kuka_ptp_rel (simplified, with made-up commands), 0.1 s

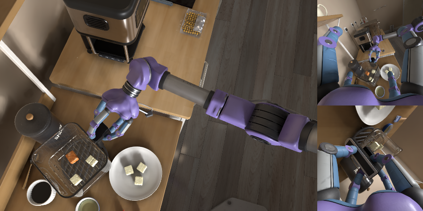R joints 44 20 41 -136 90 72, 802 -308 91, 42 72 -55, 32 45 84, 91, tips 0 -64 176, 16 -6 179, 0 47 175, -17 -4 179. L joints 53 0 60 120 -113 86, 736 -11 408, 0 -99 -14, -90 -6 43, 195, tips 0 110 179, 110 0 179, 0 -110 179, -110 0 179. Camera 577 -121 965, 5 -35 -93, -98 -21 2

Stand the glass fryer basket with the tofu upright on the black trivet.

R: PTP_REL {A1 0.06, A2 -0.02, A3 -0.10, A4 -0.03, A5 -0.01, A6 -0.03}
R: GRIP(76.2)
L: PTP_REL {A1 0.03, A2 0.01, A3 -0.09, A4 0.01, A5 0.00, A6 -0.05}
